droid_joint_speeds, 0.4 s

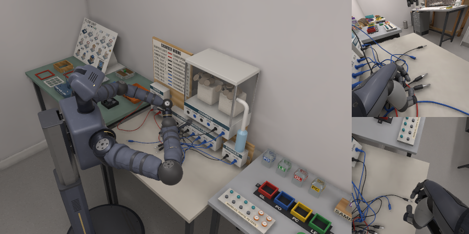R joints 112 63 -106 132 -88 83 -16, 414 -201 1030, 18 60 -78, 0 -79 -61, 9, tips 18 30 106, 18 64 108, 7 43 74, -10 40 66, -22 39 60. L joints 71 32 -92 71 -54 68 129, 490 93 848, -47 -5 -88, -11 99 0, 8, tips 17 -30 106, 18 -64 108, 6 -43 74, -10 -40 66, -22 -39 60. Torso joints 703. Base. Camera -143 -1208 2133, 39 69 -61, 88 -48 1

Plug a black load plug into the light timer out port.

[0.00, 0.00, 0.00, 0.00, 0.00, 0.00, 0.00, 0.90, 0.000, 0.000, 0.000, 0.000, 0.000, 0.000, 0.000, 0.000, 0.000, 0.000, 0.000, 0.000, 0.000, 0.000, 0.000, -0.15, -0.11, -0.05, -0.10, -0.06, -0.01, -0.22, 0.91, 0.000, 0.000, 0.000, 0.000, 0.000, 0.000, 0.000, 0.000, 0.000, 0.000, 0.000, 0.000, 0.000, 0.000, 0.000, 0.000, 0.000, 0.000, 0.000]
